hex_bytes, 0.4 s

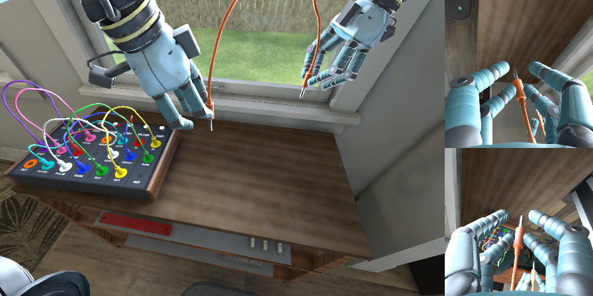R 202 191 376, -38 92 1, 29 14 -95, 23, tips 19 -19 131, 19 20 131, -19 13 133, -19 -12 133. L -45 189 254, 31 92 23, -16 -19 97, 23, tips 19 20 131, 19 -20 131, -19 -11 132, -19 14 134. Base. Camera 538, 0 75 67, 100 0 0

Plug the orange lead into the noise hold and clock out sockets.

8047FA7FE800800800CB3800800800800800800800800800800800800802803801800800800CA38008008008008008008008008008008008007F0BD3800
